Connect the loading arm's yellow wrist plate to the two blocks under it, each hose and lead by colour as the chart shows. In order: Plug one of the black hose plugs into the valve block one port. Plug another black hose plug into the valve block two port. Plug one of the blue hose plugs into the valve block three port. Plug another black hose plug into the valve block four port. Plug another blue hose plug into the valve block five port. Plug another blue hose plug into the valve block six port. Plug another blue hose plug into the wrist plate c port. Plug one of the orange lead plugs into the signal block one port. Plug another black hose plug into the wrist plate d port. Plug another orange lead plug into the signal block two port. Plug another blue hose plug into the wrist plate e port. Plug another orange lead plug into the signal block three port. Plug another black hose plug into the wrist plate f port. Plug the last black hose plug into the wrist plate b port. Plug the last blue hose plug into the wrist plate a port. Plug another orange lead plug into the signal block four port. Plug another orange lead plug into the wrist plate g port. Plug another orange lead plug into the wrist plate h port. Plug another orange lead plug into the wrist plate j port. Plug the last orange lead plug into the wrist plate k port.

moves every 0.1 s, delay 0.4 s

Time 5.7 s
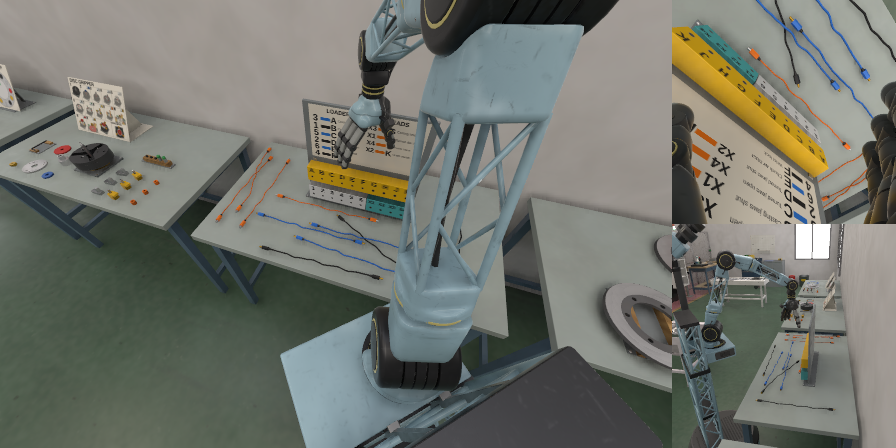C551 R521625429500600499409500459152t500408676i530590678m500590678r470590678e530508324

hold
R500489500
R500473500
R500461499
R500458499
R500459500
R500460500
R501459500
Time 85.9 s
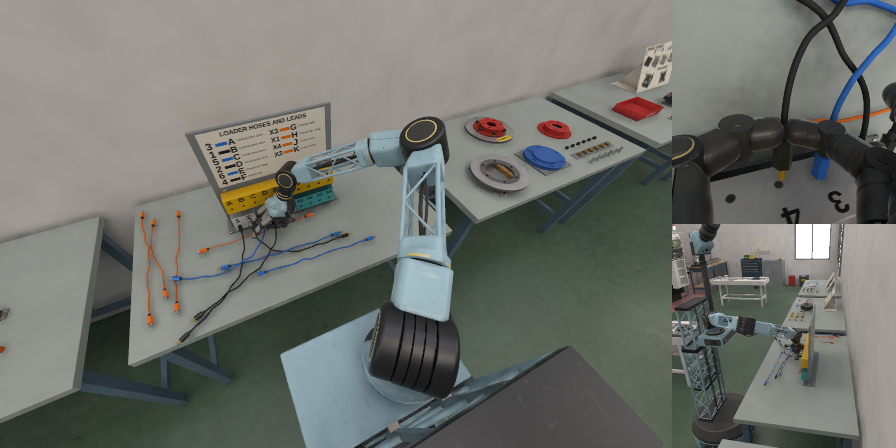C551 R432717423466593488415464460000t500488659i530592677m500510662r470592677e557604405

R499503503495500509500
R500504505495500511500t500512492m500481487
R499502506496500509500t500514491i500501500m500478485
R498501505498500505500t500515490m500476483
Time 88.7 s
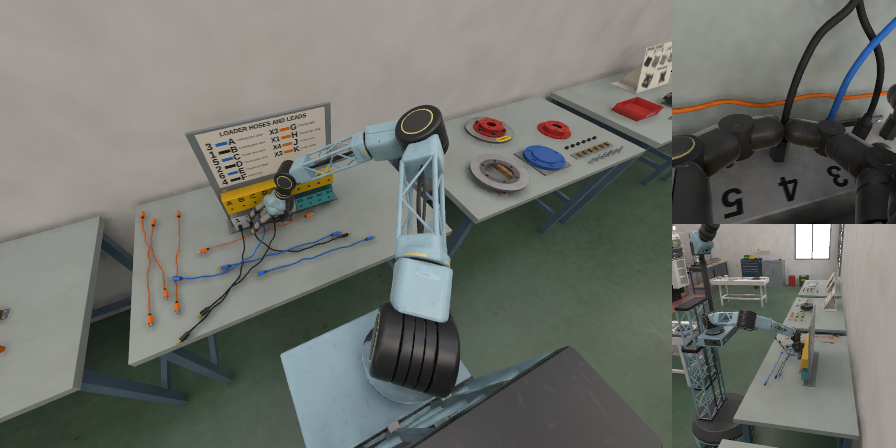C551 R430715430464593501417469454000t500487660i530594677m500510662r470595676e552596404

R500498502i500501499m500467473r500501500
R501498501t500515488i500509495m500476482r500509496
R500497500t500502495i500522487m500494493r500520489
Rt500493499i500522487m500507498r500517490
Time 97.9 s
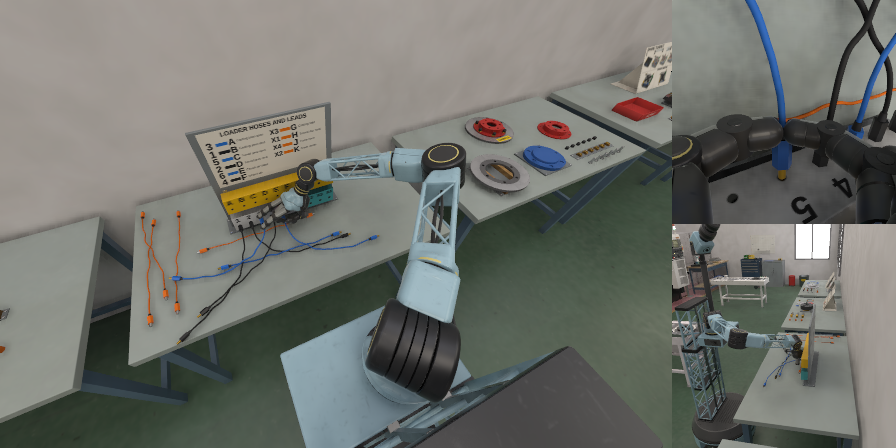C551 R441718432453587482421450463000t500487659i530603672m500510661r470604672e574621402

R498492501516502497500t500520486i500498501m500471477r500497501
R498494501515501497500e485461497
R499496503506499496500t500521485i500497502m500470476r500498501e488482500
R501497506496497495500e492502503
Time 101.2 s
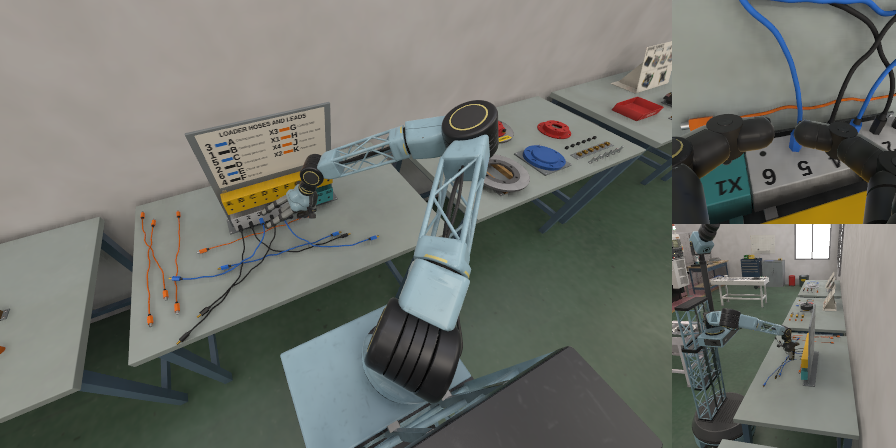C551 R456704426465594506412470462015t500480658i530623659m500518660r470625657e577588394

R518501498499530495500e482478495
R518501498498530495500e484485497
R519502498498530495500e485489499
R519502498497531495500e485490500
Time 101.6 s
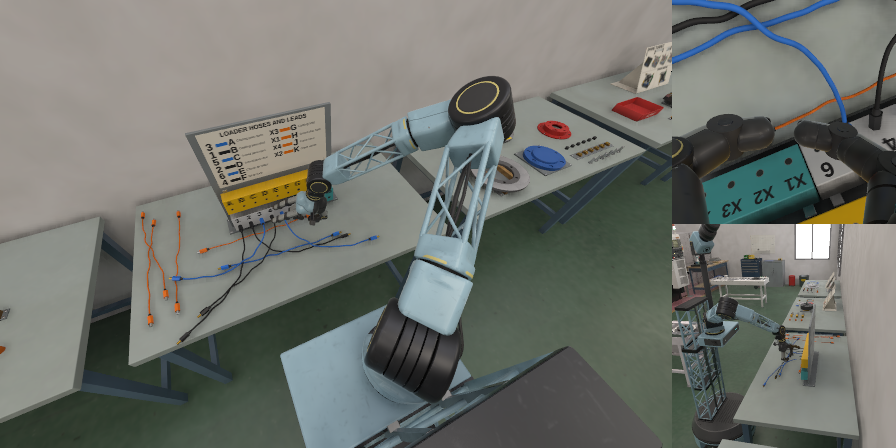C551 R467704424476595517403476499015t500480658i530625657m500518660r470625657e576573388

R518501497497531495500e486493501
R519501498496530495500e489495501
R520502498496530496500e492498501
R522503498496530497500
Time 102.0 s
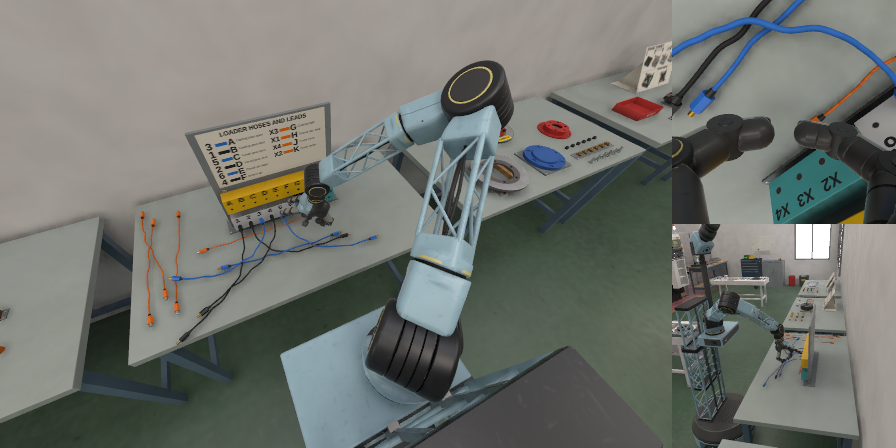C551 R476705423493597522413483547015t500480658i530625657m500518660r470625657e568564386

R523502498496526498500
R523501498497520498500
R517501498498513499500
R508501499e504502500
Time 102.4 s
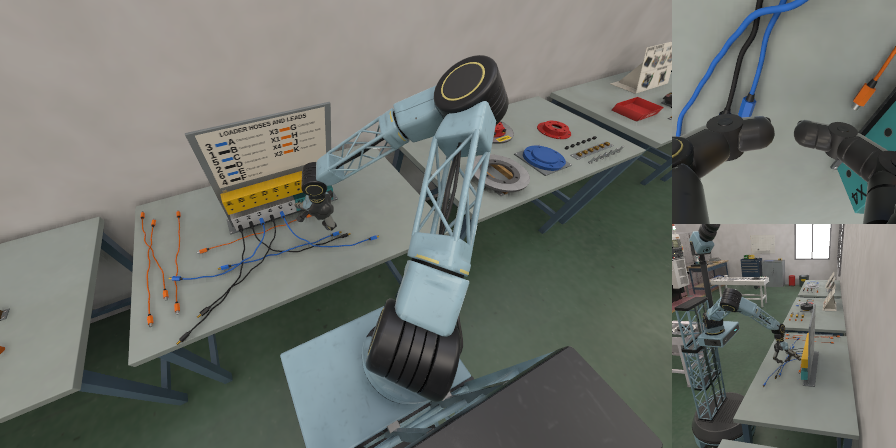C551 R484705422506598518437490577015t500480658i530625657m500518660r470625657e565563386

Re502503501
hold
hold
R500512499500500499500
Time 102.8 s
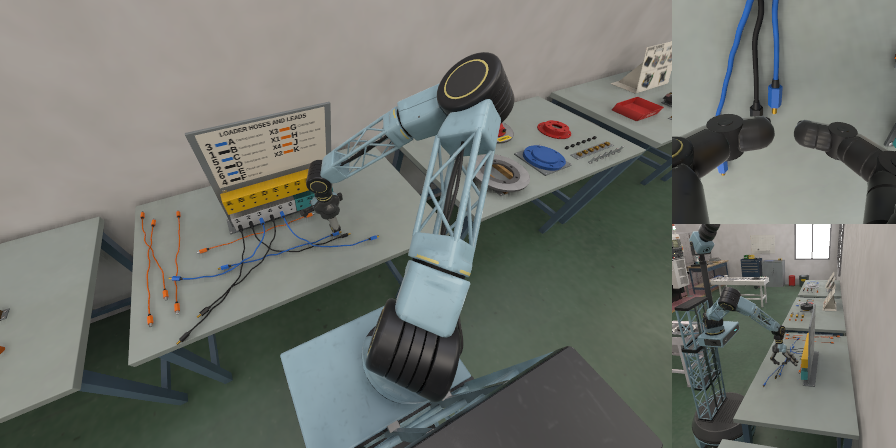C551 R492706421511599512459493591015t500480658i530625657m500518660r470625657e566561385

R501532497500500498500e491521516
R500543497e490529520
R500541498e491528518
R500531499e494522513
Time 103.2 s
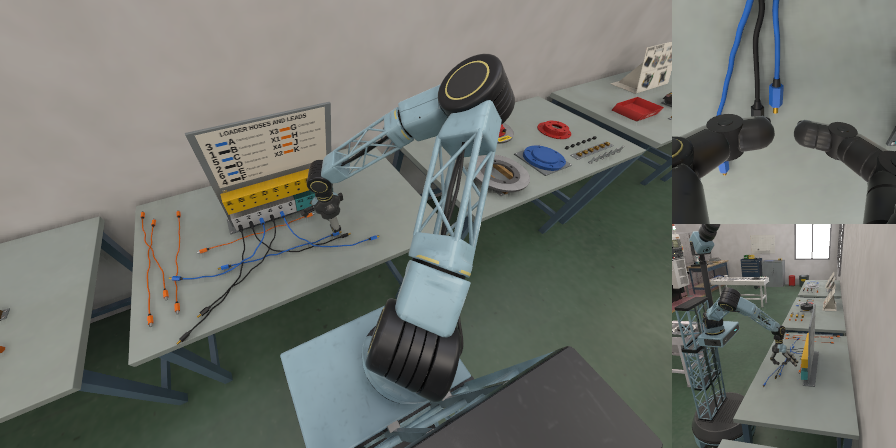C551 R492708421512599512459494591015t500480658i530625657m500518660r470625657e566563386

R499522499e496516509
R499513499t500504500m500497500e497510505
R501507499t500505500m500496500e499504502
R501503500t500499500m500496500e500503501
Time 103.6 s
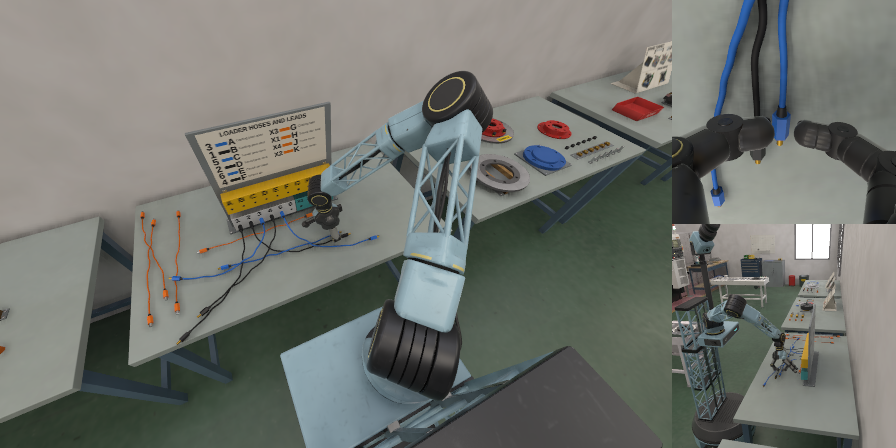C551 R492724420513598512459495591015t500480658i530625657m500518660r470625657e562574394

R500503501m500496501
Rt500497501m500496500
Rm500495500
Rt500499501m500498499
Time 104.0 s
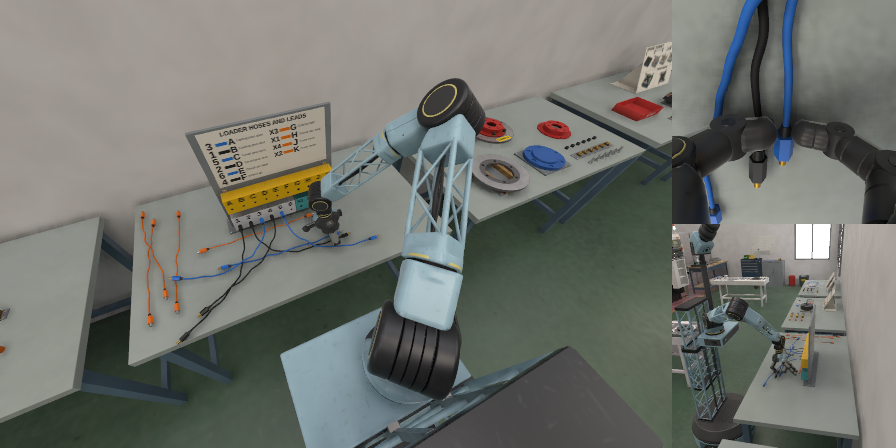C551 R492727420513598512459495591009t500483657i530625657m500515660r470625657e562577395

R500501500t500508498i500496503m500486492r500495504
R500500500t500515493i500493506m500476483r500493506
R500497500t500519489i500493506m500471478r500493506
R500493501t500519489i500492506m500471479r500492506
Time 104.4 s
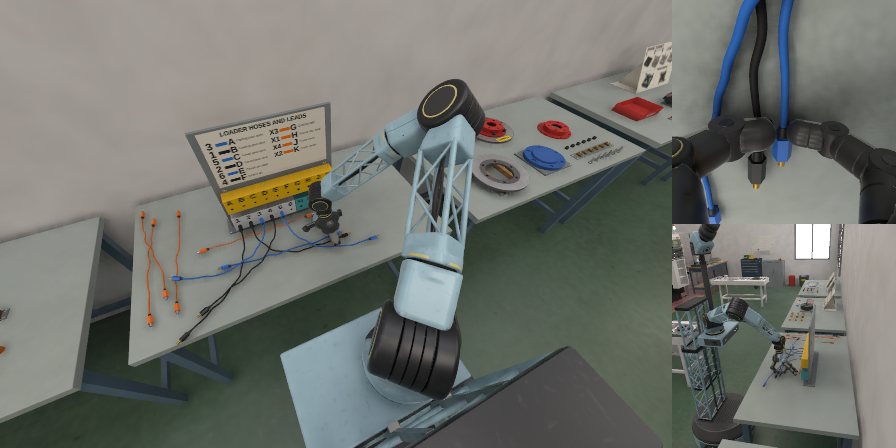C551 R492727420513598512459495591007t500482656i530625657m500512660r470625657e562577395

R500487500t500520488i500492506r500492506
R500481500t500521487i500492506m500471478r500492506
R500484500t500522486i500492505m500470477r500492505e503489494
R500492500i500492505r500492505e503496497
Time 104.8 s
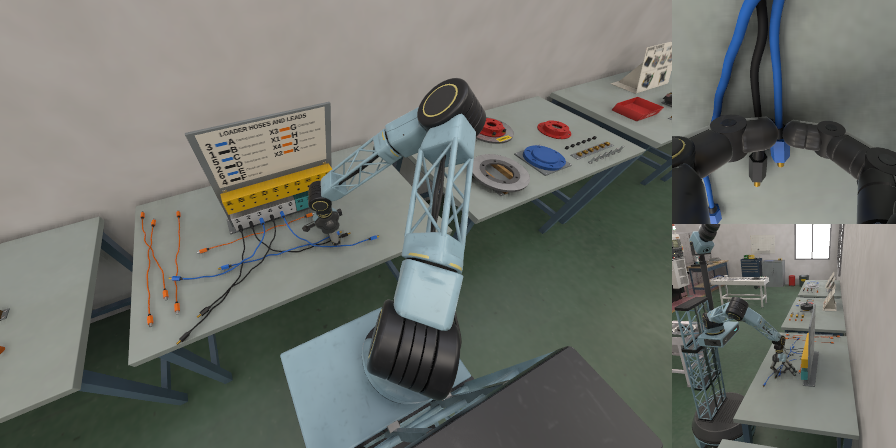C551 R492726420513598512459495591003t500483657i530617663m500509659r470617663e562576394

Ri500492505m500469477r500492505
Rt500522485i500492505m500469476r500492505
Ri500493504r500492504
R503491501501500499500
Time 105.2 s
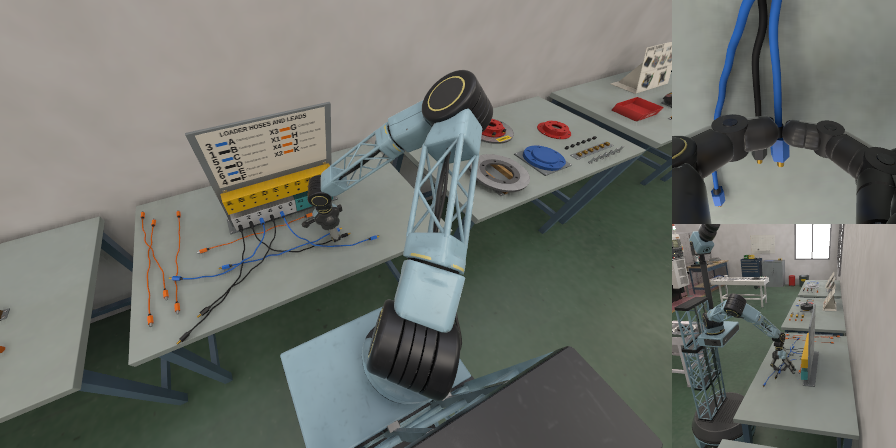C551 R492721420513598512459494591002t500483659i530608669m500509660r470608669e563572392

R507478504501500498500
R522470510502498496500t500523484m500468476r500497501e509476483
R541472518504496493500e515475480
R556479525504494492500e521478479
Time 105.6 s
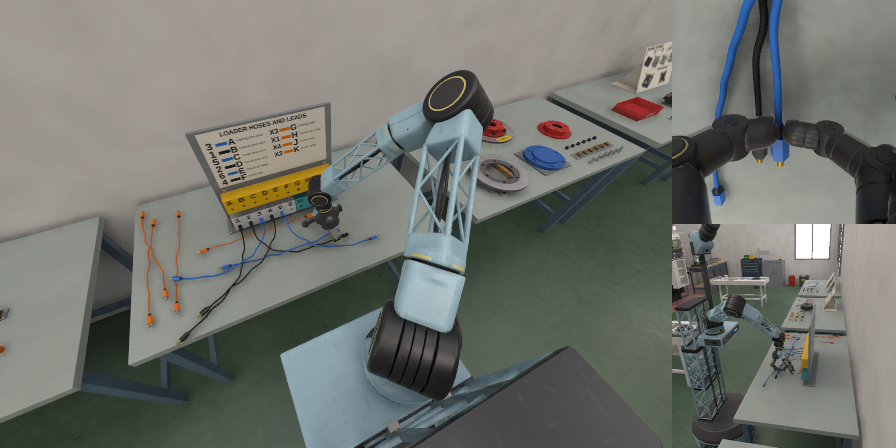C551 R492719420514598512459494591002t500483660i530599675m500508660r470598675e563570391

R562485528503493493500e525483479
R565488529502492494500t500524482i500499500m500468474e528487478
R565487529502492494500e528488478
R560478528503491492500e520484477
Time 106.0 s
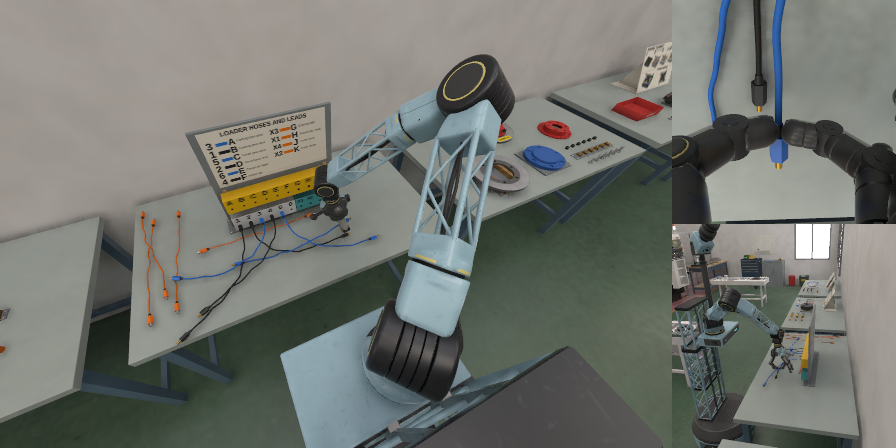C551 R504709425520597517455493589001t500483660i530599675m500508661r470595676e566562385

R553466527505491490500i500497501e510476474
R540452524508491488500e496466472
R527440519510491486500e485460470
R513432516510490487500e480457466
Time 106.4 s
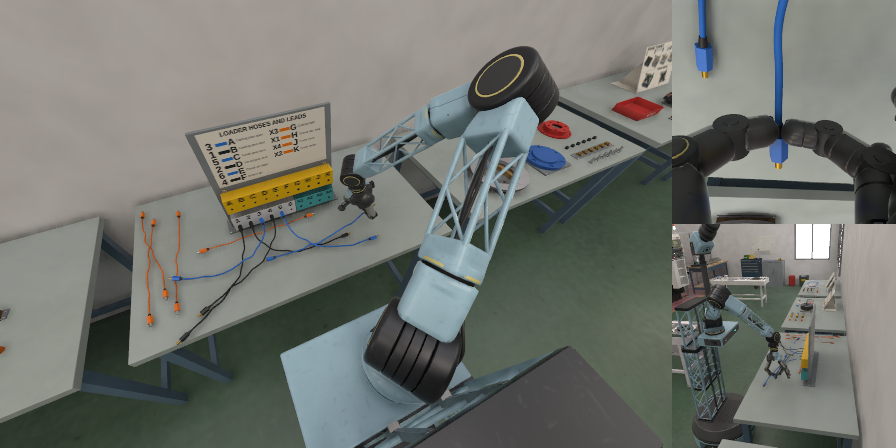C551 R531704437526594522444496583001t500483660i530597675m500508661r470595676e578556376

R506430514508489490500e481458461
R503429512506489492500e483460457
R502429511506489493500e484463454
R501429512506488494500e484465452
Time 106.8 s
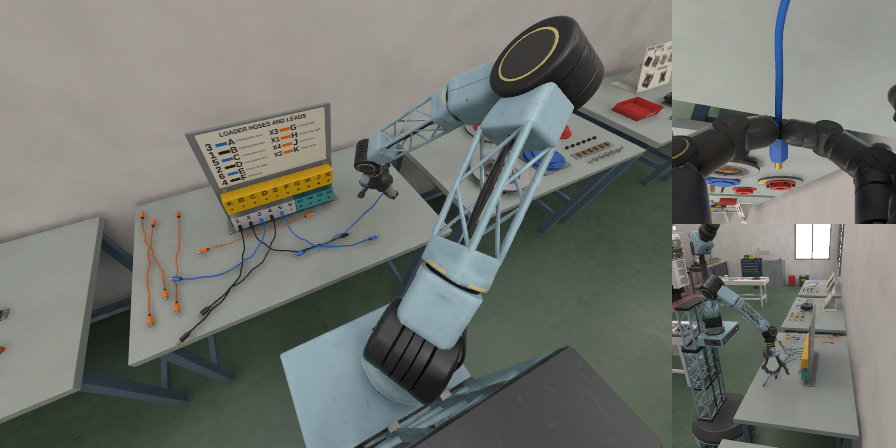C551 R547678448538584539431498572001t500483660i530595676m500508661r470595676e576539360

R501428512505488495500e484468452
R502429513504488496500e485472453
R503430515503488496500e486477457
R504435525503488497500e495488472
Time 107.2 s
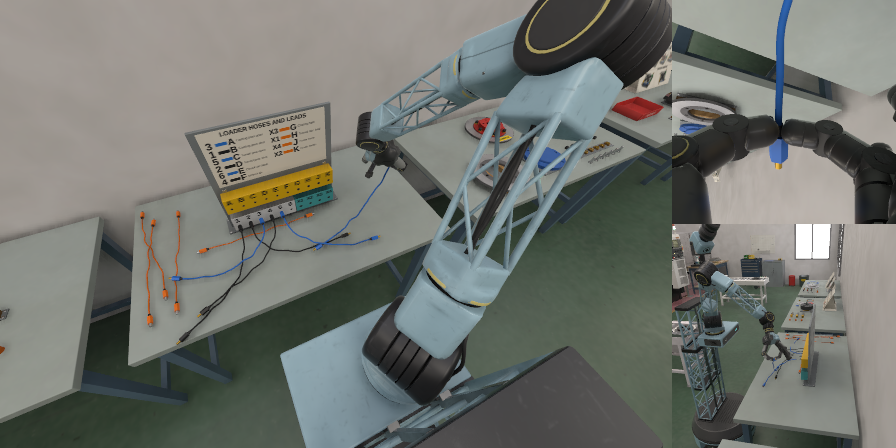C551 R548648453538576552420499560001t500483660i530595676m500508661r470595676e570522341

R503443538502488497500e508500492
R503465550501488498500e521513517
R500490557501488499500e528524536
R493513546501488499500e524526539
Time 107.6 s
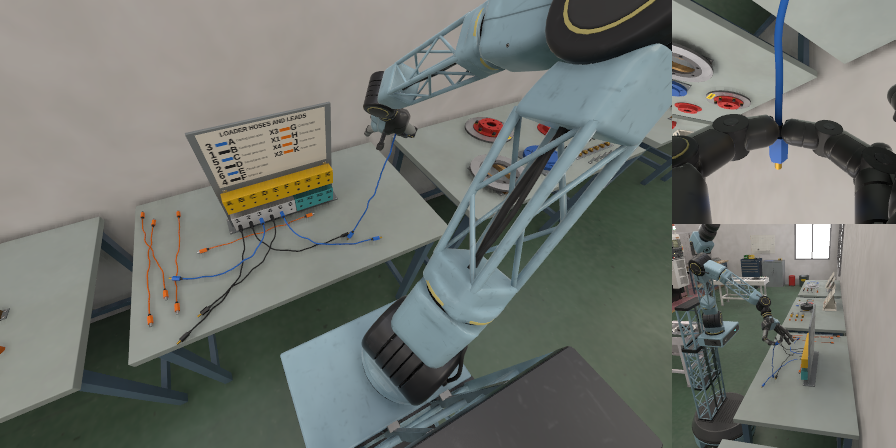C551 R549619461532572562410502544001t500483660i530595676m500508661r470595676e565513325

R481535515500488499500e513517524
R470547483499488500500e503505507
R466550462499487501500e499497495
R466549456498487501500e499496492
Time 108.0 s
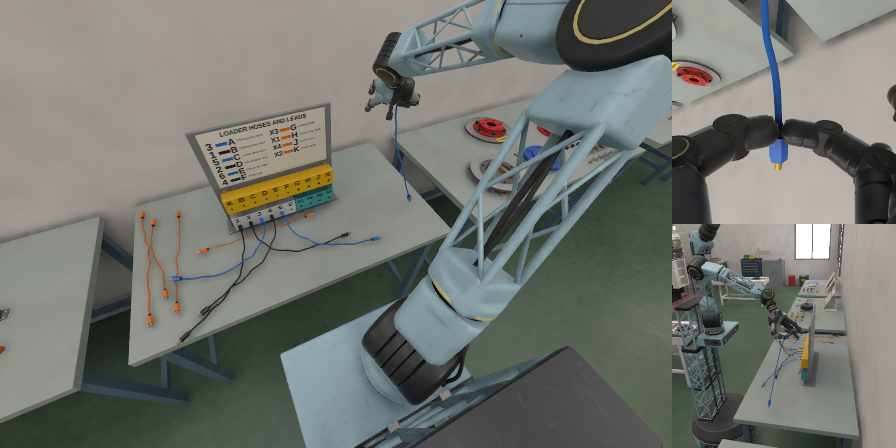C551 R548612481523571566404504528001t500483660i530595676m500508661r470595676e574522335

R466549457497488502500e502499497
R463549460496488503500e505505505
R460549464494488504500e509511514
R457549467492488504500e512517522
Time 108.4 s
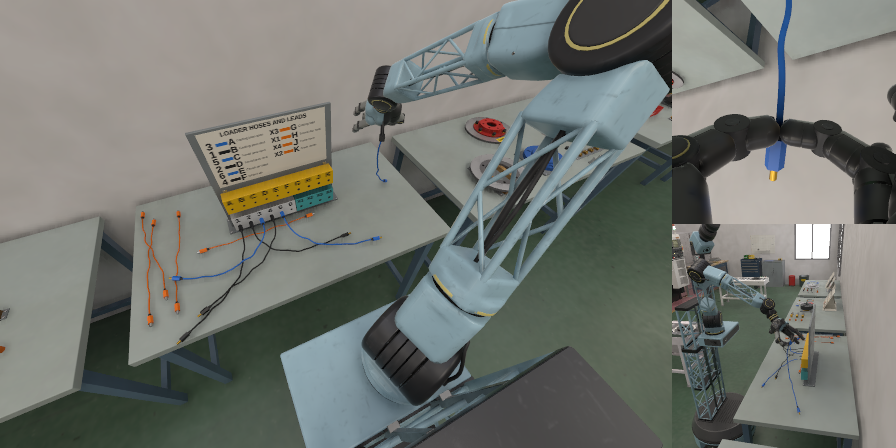C551 R535632470510573568401504511000t500484660i530595676m500507660r470595676e575522336

R455548470492488505500e512522528
R454549472491488505500e511526533
R455548472491489505500
R455548473490489506500
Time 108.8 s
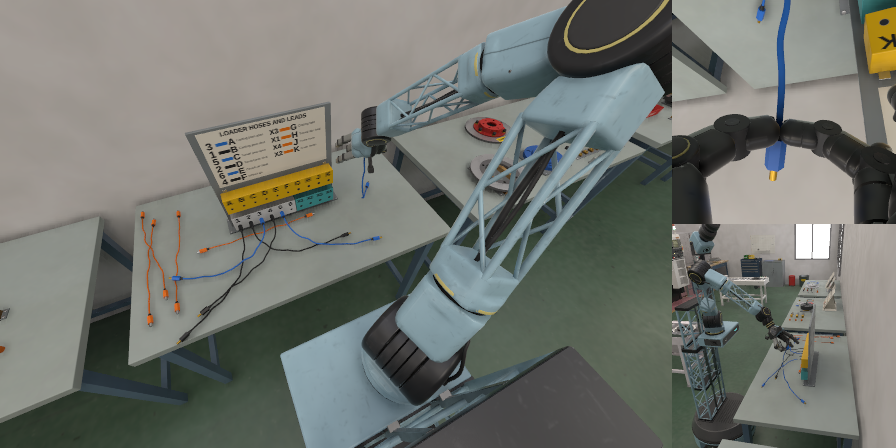C551 R521649456498576564400501496000t500484660i530595676m500507660r470595676e576524338

R455548473489489506500
R454548473487489505500e495533541
R454548474485488504500e489535542
R454547477484488503500e488540544
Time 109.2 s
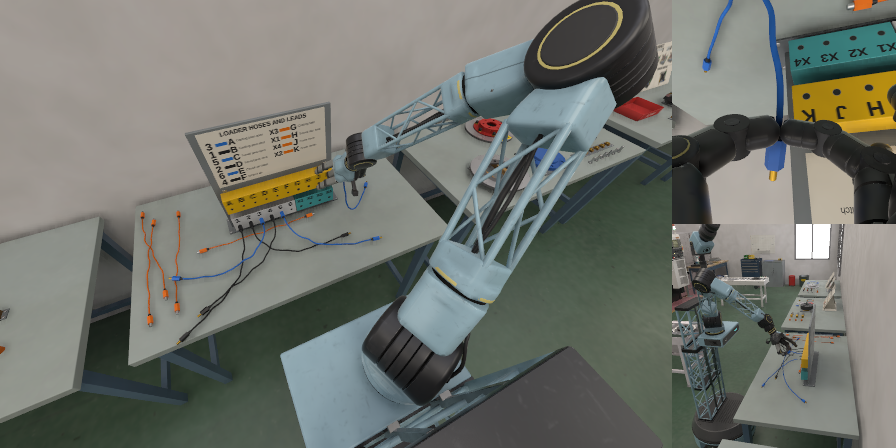C551 R501670444483583553402492480000t500484660i530595676m500507660r470595676e581534352

R456544480484489502500e484541542
R457541484484490501500e476539540
R458538493485491500500e470540539
R457535501485492499500e468544538
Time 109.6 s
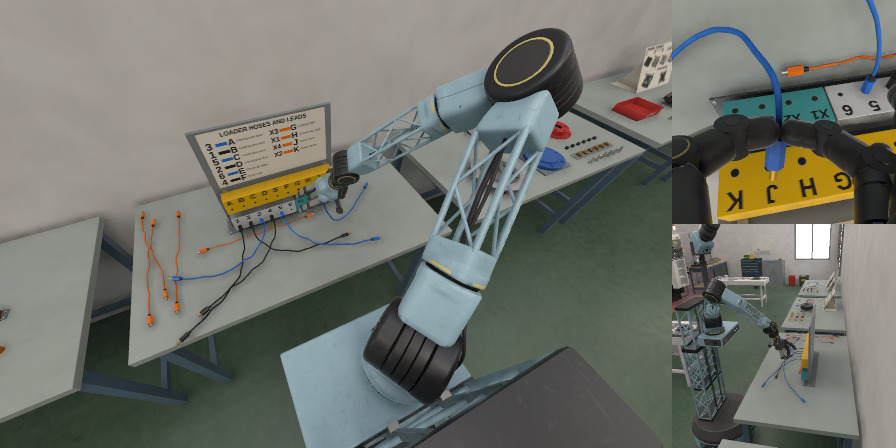C551 R482690433470590533408481467000t500484660i530595676m500507660r470595676e579548369

R463530509487494499500e472544533
R472522517491496498500e479540525
R484512516
hold
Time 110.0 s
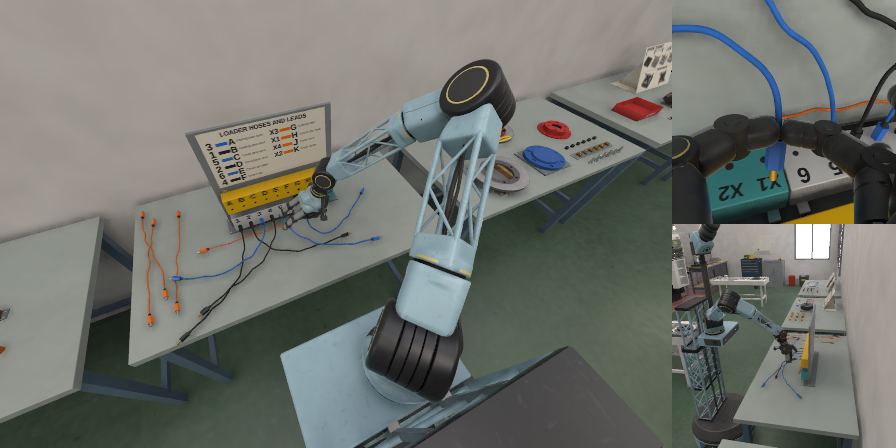C551 R463708427466594508413472459000t500484660i530595676m500507660r470595676e569565386

R499499502500500500500
R501499500
hold
hold
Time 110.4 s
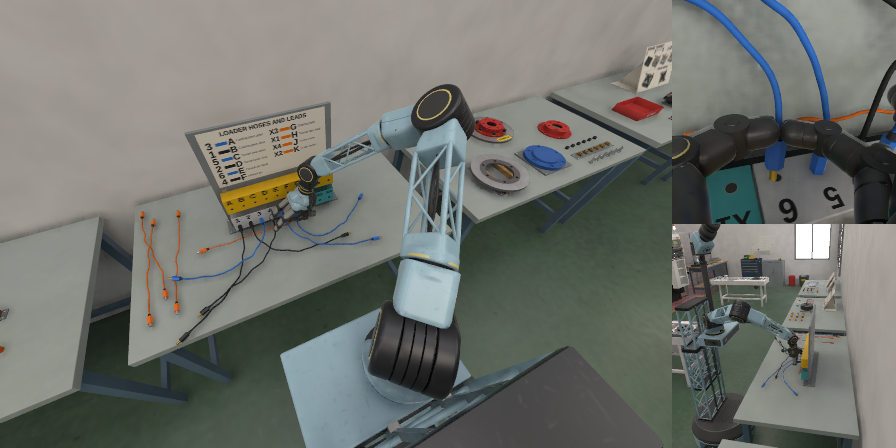C551 R453716432468595495415469458000t500484660i530595676m500507660r470595676e559581397

hold
R498502500497500503500
R495505501493499506500
R496505502493499506500
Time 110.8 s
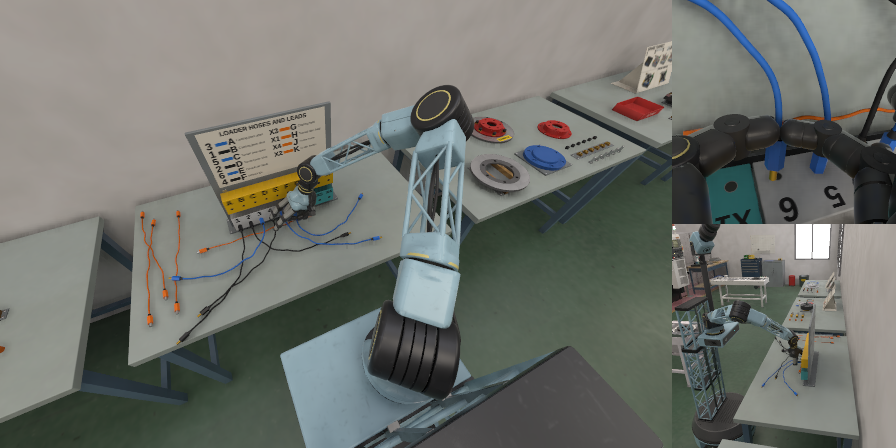C551 R453716433468595495415469458000t500484660i530595676m500507660r470595676e559581397

R496503503495499504500
R495501503
R496501504
R497500506
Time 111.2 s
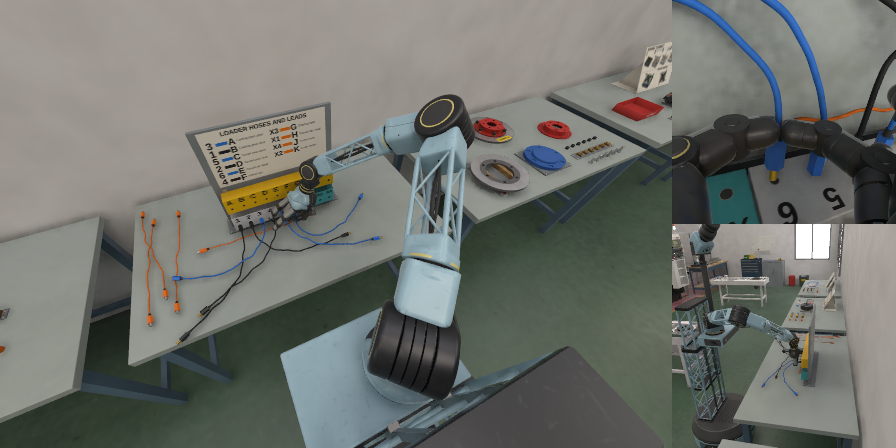C551 R452717433464593489417462459000t500484660i530595676m500507660r470595676e563587399

R498499506
R500495504505501500500
R502492502510503501500
R503489502513503501500
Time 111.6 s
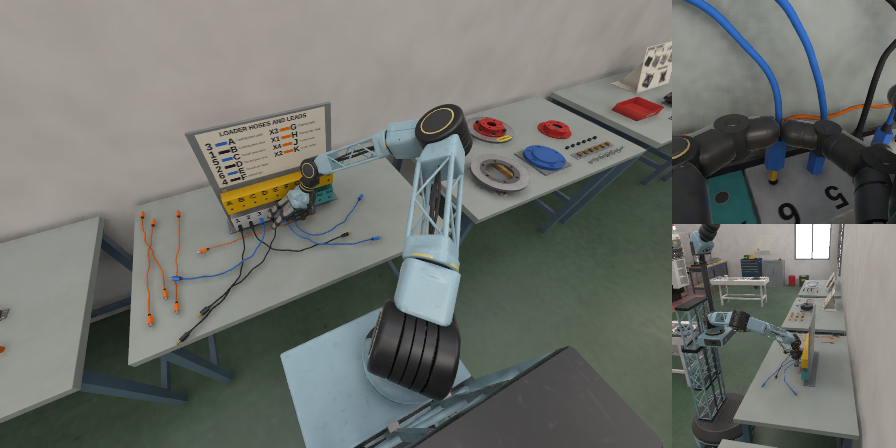C551 R450717434462591486418459460000t500484660i530595676m500507660r470595676e565593400

R502490502513503501500
R501493502514503501500
R500495502512502501500e473461489
R499497502503499498500e494494499
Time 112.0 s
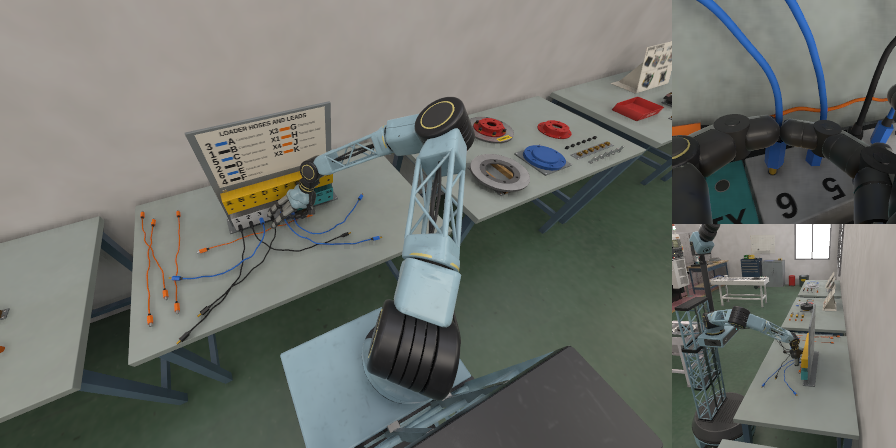C551 R450715436461592497417463458000t500484660i530595676m500507660r470595676e563585398

R500498505494497496500
R498499508494497497500
R495498510
R492498512
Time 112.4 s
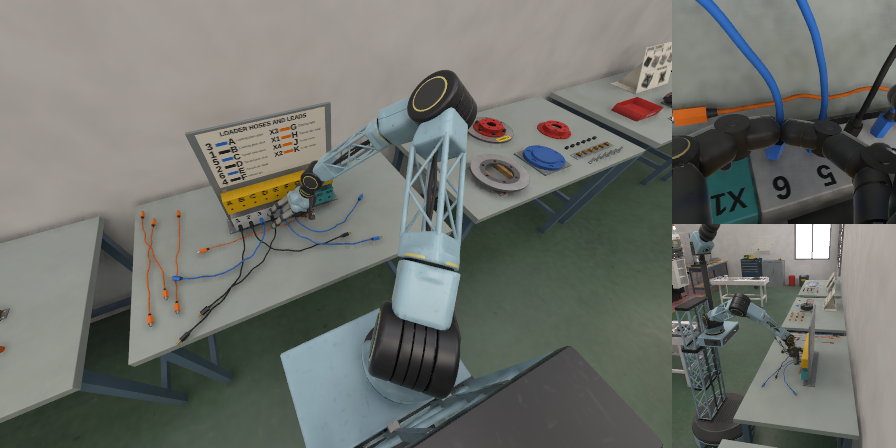C551 R451714436461591510416469455000t500485660i530595676m500507660r470595676e556572395

R492498514
R493497515
R494495515
R496496516
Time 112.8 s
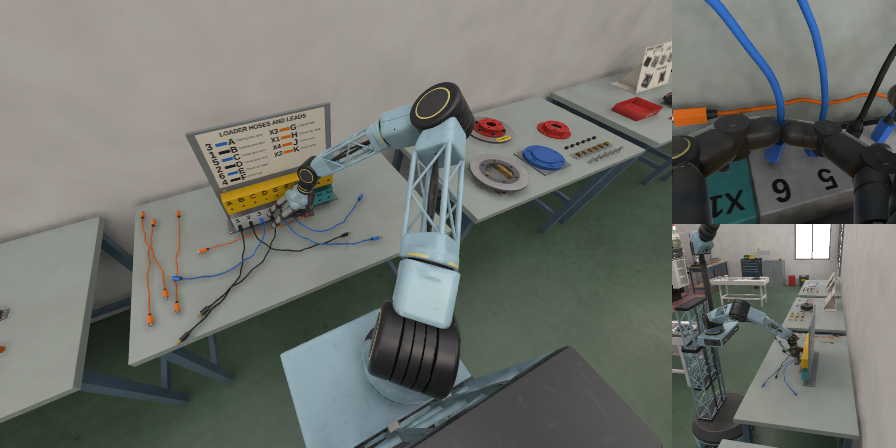C551 R450714437464593502416469455000t500485660i530595676m500507660r470595676e558580398

R497498516
R497499513
R498499510501500500500
R498498509
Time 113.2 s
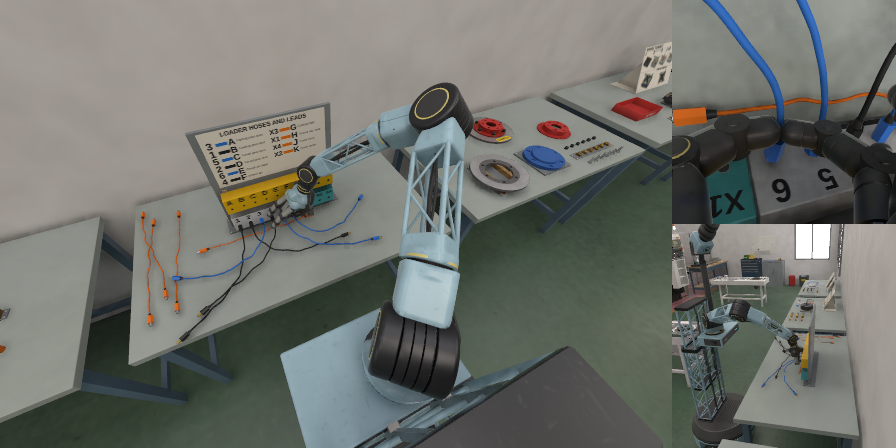C551 R450714437464593502416469455000t500485660i530595676m500507660r470595676e558580398

hold
hold
hold
hold
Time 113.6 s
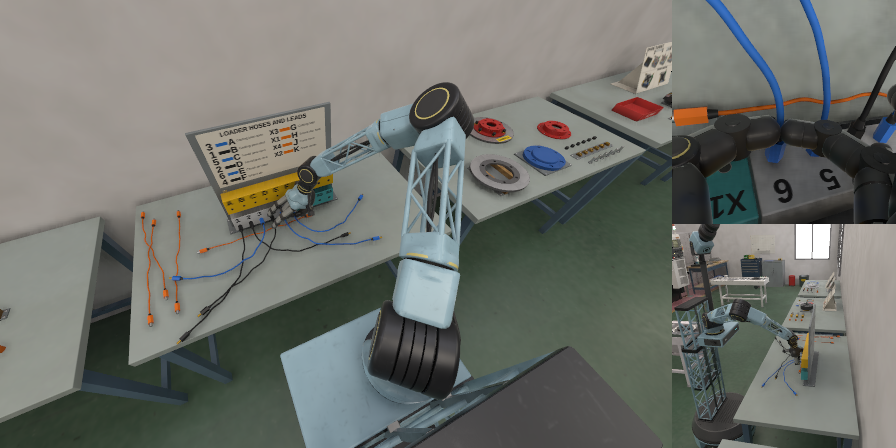C551 R450715437464593502416469455000t500485660i530595676m500507660r470595676e558580397

R499499506
R499500503
R499501503
R498500505
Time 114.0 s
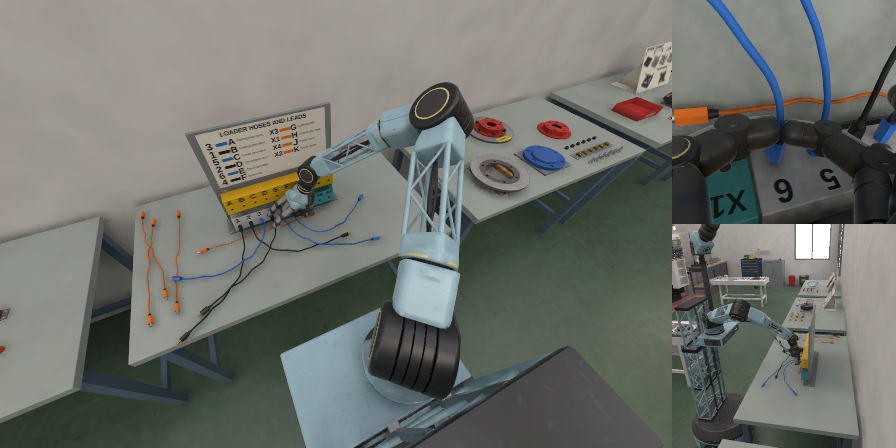C551 R450715437464593502416469455000t500485660i530595676m500507660r470595676e558580398

R497499508
R497497510
R498499510
R499501509
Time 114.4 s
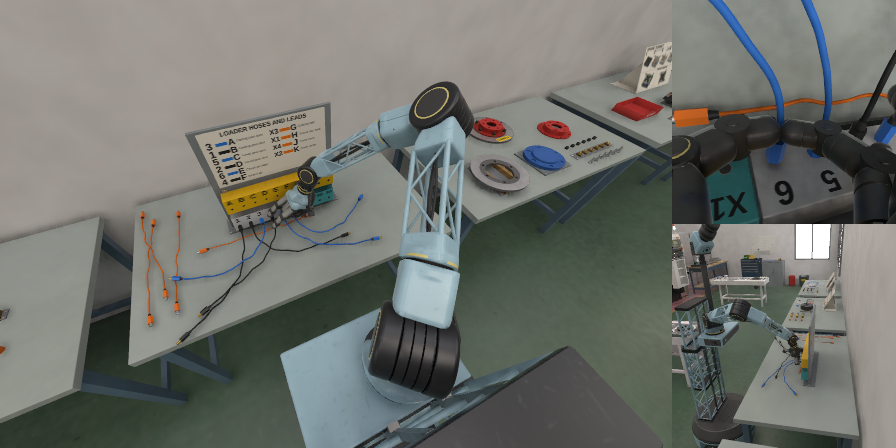C551 R451715437464593502416469455000t500485660i530595676m500507660r470595676e558579397

R497501506
R495499505
R496497506
R498496506
